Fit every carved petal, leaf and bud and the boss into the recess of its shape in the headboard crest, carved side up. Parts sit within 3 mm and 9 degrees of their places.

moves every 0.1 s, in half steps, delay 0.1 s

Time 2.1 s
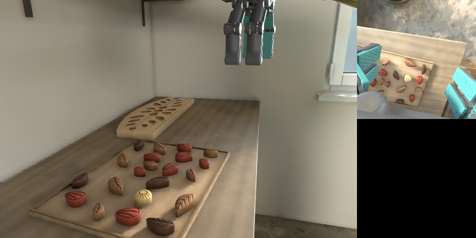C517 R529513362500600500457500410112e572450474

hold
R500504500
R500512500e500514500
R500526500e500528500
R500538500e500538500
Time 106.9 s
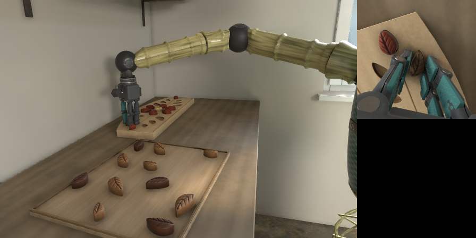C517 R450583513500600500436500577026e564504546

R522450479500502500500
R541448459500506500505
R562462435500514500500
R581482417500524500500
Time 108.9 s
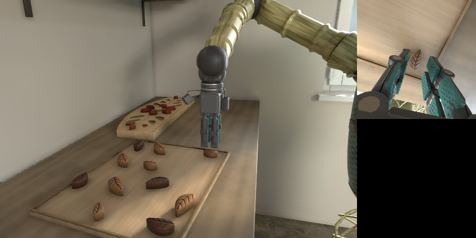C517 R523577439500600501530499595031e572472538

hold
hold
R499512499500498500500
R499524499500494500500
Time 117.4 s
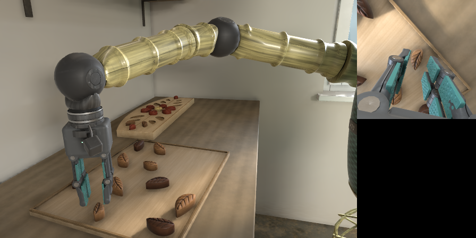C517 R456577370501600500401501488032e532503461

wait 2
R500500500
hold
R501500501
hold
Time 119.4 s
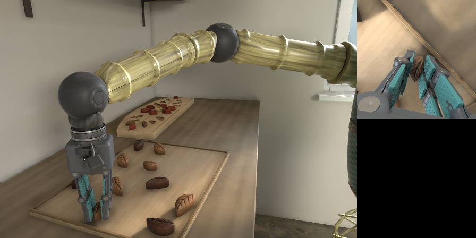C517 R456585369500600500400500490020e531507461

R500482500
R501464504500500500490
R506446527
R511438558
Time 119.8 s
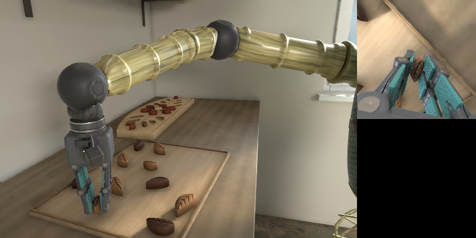C517 R457580370500600500400500490020e532505462

R516452595500504500500
R520476619500506500500
R521492629500508497500
R522498634500510497500
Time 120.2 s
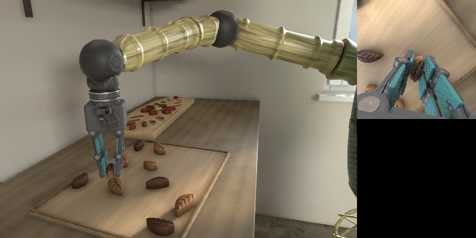C517 R460571392499600500400499493019e535497481

R524498632500512497500
R524498632501514499500
R522500634501516499500
R522500634500518497500
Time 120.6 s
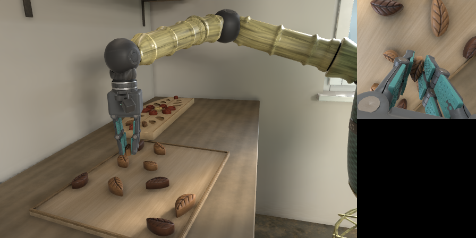C517 R466571421499600500400499503019e543493507

R524500632500518497500
R524500632501518499500
R522500631500516500500
R521500632500516500500
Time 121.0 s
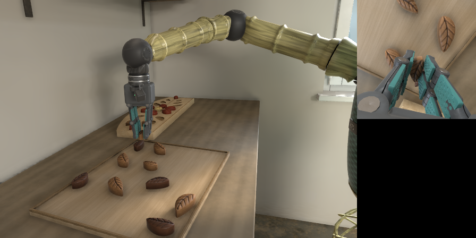C517 R471571450500600500401500516019e555492529

R522500634501518499500
R522498631501518499500
R524498629501516499500
R524500629501516499500
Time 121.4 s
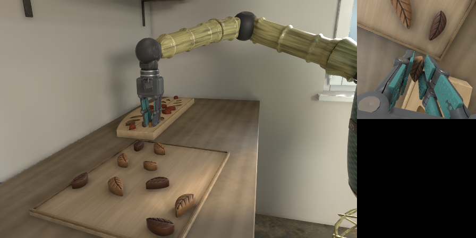C517 R476571479500600500404500529019e570492547

R521500629500518500500e566514564
R522498628500518500500e564518558
R524498629501516499500
R521498629501516499500
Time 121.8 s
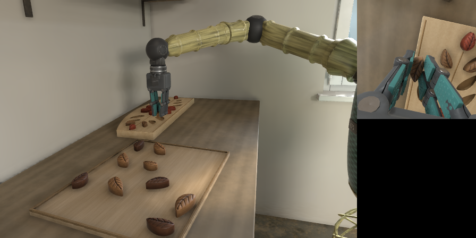C517 R481571508500600499409500541019e585495562

R521498629503518500500
R522500628501518501500
R522500628500516500500
R521498629501516499500
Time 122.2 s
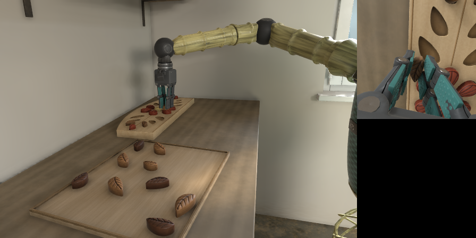C517 R486571537500600499415500553019e599498572

R521500626501516499500
R522498628501516501500e543520525
R522498628501516501500e538520522
R522498628503518500500e533518518
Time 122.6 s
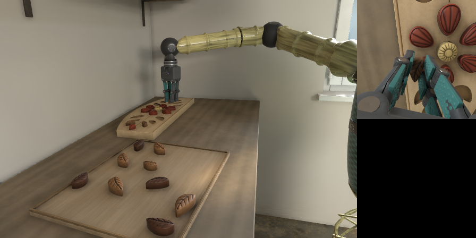C517 R491571566500600499422500563019e609501578

R521498626503516500500e524514513
R519500625501514499500
R520502619500514500500
R517506608501512501500
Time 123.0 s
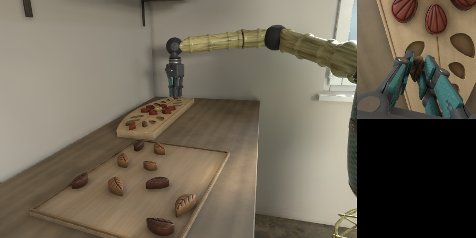C517 R496571595500600499431501572019e615505581

R515510588503510500500
R511514570503506500500
R506514547503504500500
R504512527
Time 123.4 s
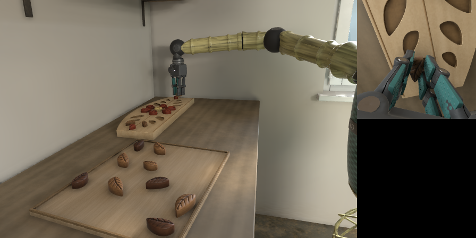C517 R500574614500600499435501576019e615507582

R501504510
hold
hold
R499498499
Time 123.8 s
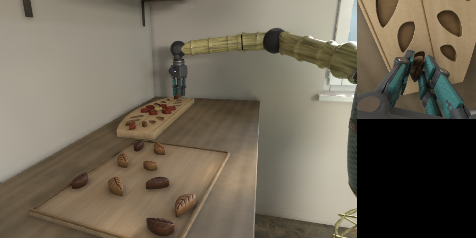C517 R500576616500600500436500577019e615508582

R499502499
R496510498
R494518500
R497522500
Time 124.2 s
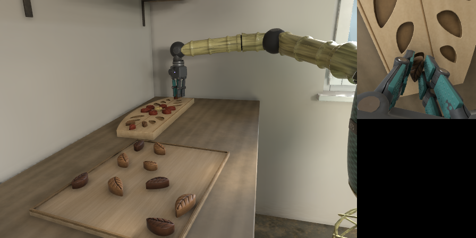C517 R499577617500600500436500577019e614509582

R500520500
R499514499
R497506497
R500500497
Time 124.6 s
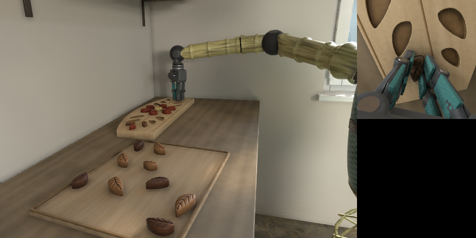C517 R499582617500600500436500577019e613510581

R504500499
R503500500
R500500503
R497502500
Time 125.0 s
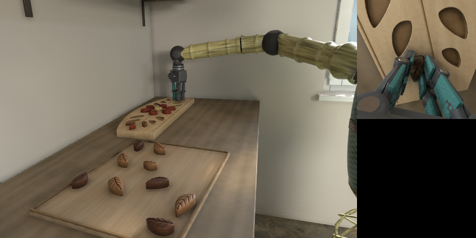C517 R499582617500600500436500577019e613510582

R500504497
R500504497
hold
hold
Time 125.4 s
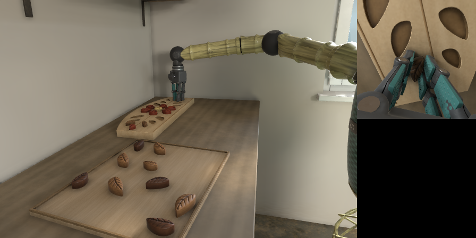C517 R499583617500600500436500577019e613511582

R501500499500500500510
R501500499500500500507
hold
hold
R500492497
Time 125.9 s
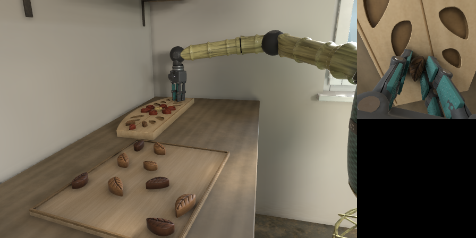C517 R499583617500600500436500577027e613511582

R500474497
R499456482
R494446450500502500500
R492456416500506500505
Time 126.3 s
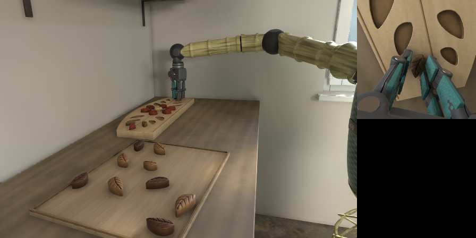C517 R499578615500600500436500577027e614509581

R489472387500508500500
R488488374500512500500
R486496370499516499500
R488500368499520499500e487490493
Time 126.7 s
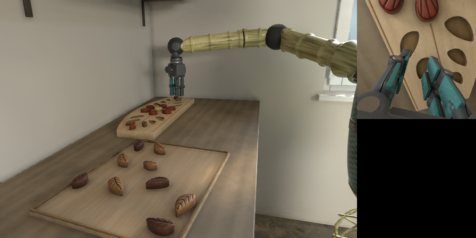C517 R496571593499600501441499581032e616504581

R486500367499522499500
R486500370497524500500
R486500367497526500500
R488500368499526499500
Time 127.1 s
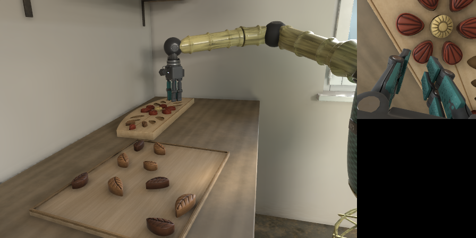C517 R493571564500600501455499589032e612500579

R486500367500524500500
R485500368499524501500e453484473
R486500370497526500500e448486469
R488500368499526499500e444478462
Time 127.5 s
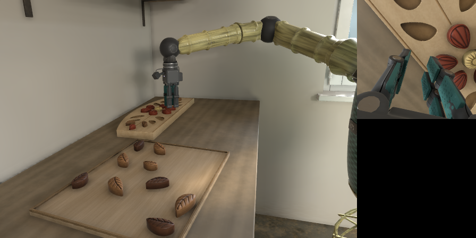C517 R490571535499600501473499596032e603495573

R486500367499524499500e440478457
R485500368499524501500e440478455
R488500371499524501500e438480449
R488500371499524499500
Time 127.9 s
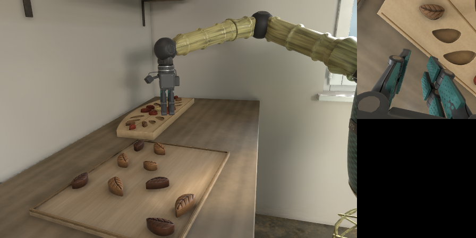C517 R487571506500600501492499600032e590490564

R486500370499526499500
R486500370499526501500
R488498371499524501500
R488498371500524500500
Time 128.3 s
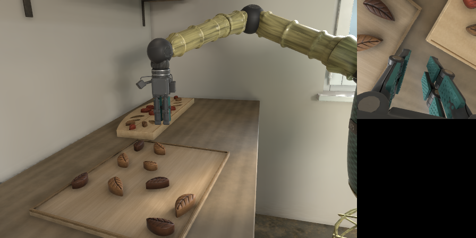C517 R484571477500600500512500599032e575485550

R486500370500524500500e437488419
R486502370499524501500
R486504372499522501500
R488510379499518501500
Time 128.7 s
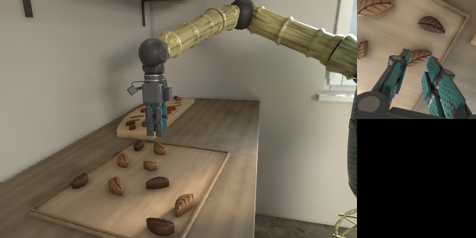C517 R481572448500600501531499595032e561481531

R489522389499514501500
R492528416500510500500
R494526448500506500500
R496518473
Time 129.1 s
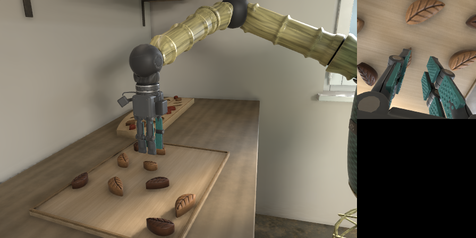C517 R478576424500600501541499591032e551481513

R499508490499502501500
hold
hold
hold
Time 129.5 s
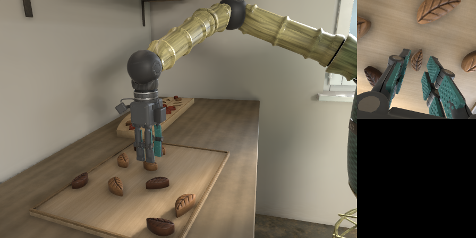C517 R478578421500600501543500590032e549482510

R501510499500490500500
R504520499500484500500
R503526500499490499500
R500526500
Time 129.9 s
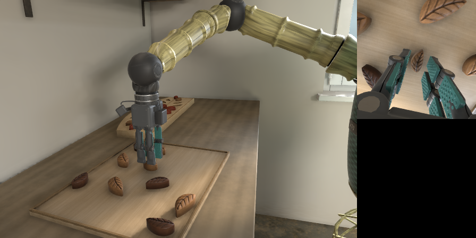C517 R478580420500600500537500593032e548483510

R500520500500498500500
R500512500501500501481
hold
R501500499499500501500
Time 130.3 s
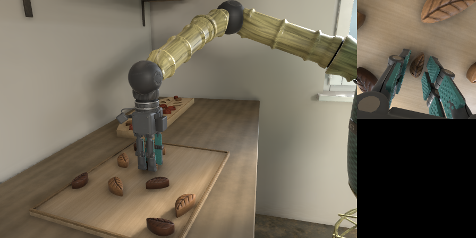C517 R478585421500600500536500593030e547486510

hold
R500496500
R500482500
R501464504501500499490
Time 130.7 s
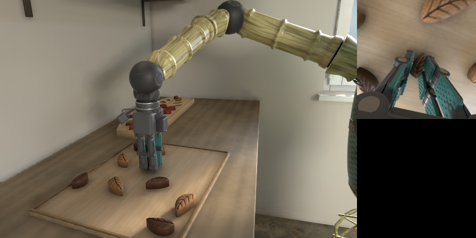C517 R479585421500600500536500593020e548486511

R502446528
R501440559500502500500
R503456596500506500500
R504478623499508499500e550500588
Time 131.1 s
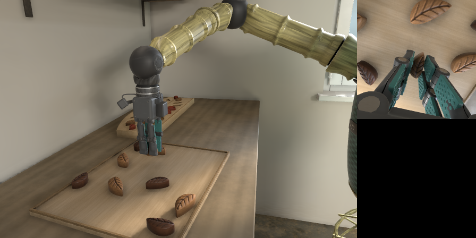C517 R479574427499600500536500593020e552481516

R504492632499512499500e553508590
R502498633500516500500e555506581
R502500630503518500500e555508575
R504500632501520499500e556508571
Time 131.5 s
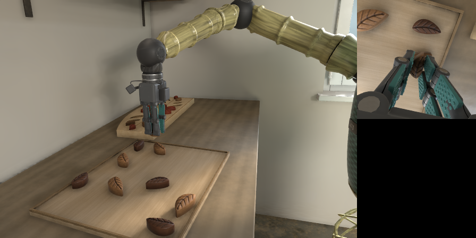C517 R479571456499600499545501589020e564481535

R502500633501520499500
R504500632501520499500
R504498632500522500500
R504498632501522501500
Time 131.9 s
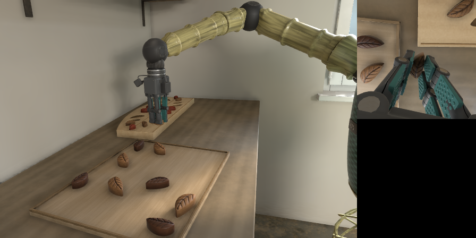C517 R480571485500600499558500582020e577483550

R504498632503522500500
R504500632501522499500
R502500630500520500500e546522542
R502500633501520501500e543524539
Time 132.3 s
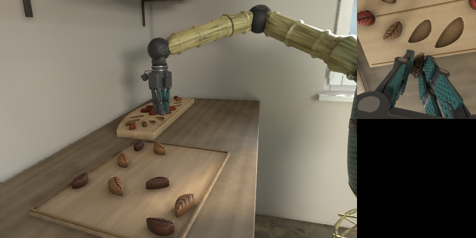C517 R481571515500600499571500570020e589486561

R502500633503522500500
R502498630501522499500
R502498630500520500500
R502500630501520501500
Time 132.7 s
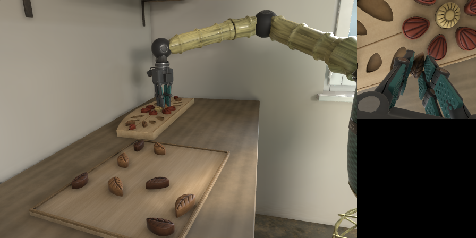C517 R482571545500600499582500558020e598490569

R504500632503520500500
R502498630503522500500
R501498632503522500500
R501498632501520501500
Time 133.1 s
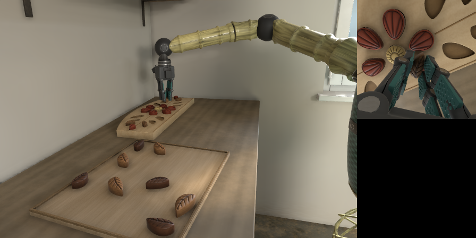C517 R483572575500600499590500544020e602494572

R501500629501518501500
R501502626503518500500
R500508613503514500500
R499514595503510500500
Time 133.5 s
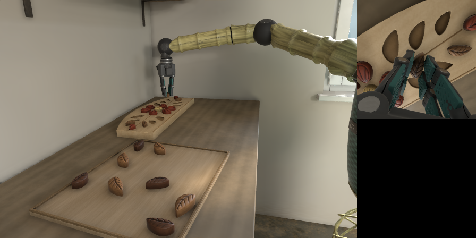C517 R484572605500600499595500530020e599499572

R500516566503508500500
R499514540
R497506517
hold
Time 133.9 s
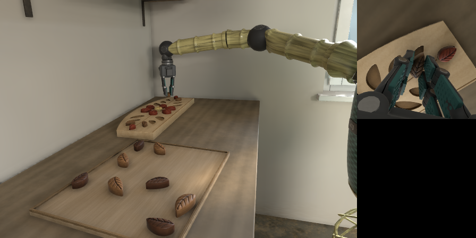C517 R485576621500600499597500524020e593505571

hold
hold
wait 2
R500496497
R499496496
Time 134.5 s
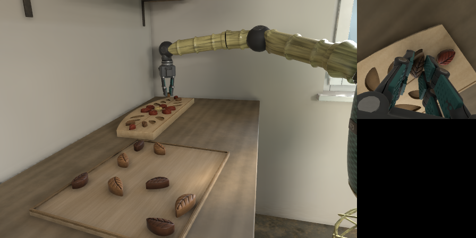C517 R484576622500600500597500525020e593505570

hold
R500498497
hold
hold
R500508500500502500500
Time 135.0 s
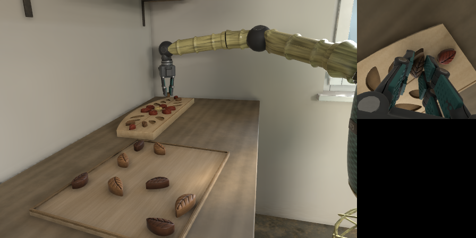C517 R484576621500600500597500525020e593505570

R500518500500504500500
R500524500
R500520500
R500512500501500501500
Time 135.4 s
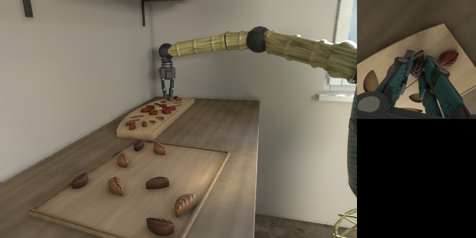C517 R484579621500600500597500523020e592507571

R499506501
R497502497
R497502494
R502502496
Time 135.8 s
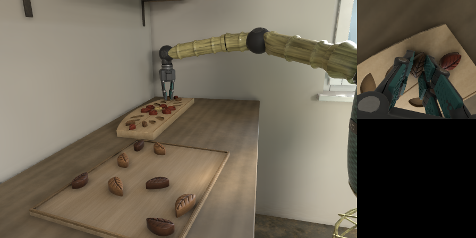C517 R484581621500600500597500523020e592508571

R506502497
R503502500
R499504499
hold
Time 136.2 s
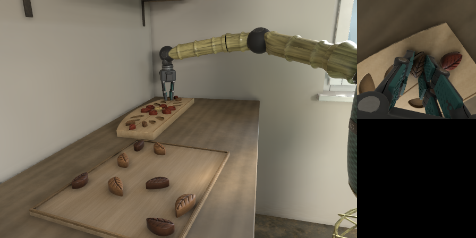C517 R484582621499600500597501523020e593508571

R499500499
hold
hold
R500500500500500500510
R501500499500500500506
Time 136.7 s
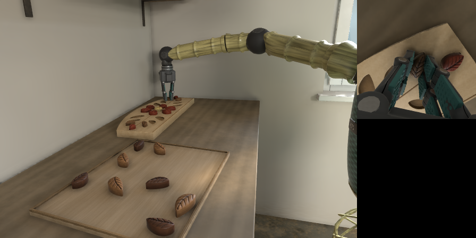C517 R484582621500600500597500523020e592508571

hold
hold
R500490500
R500472500
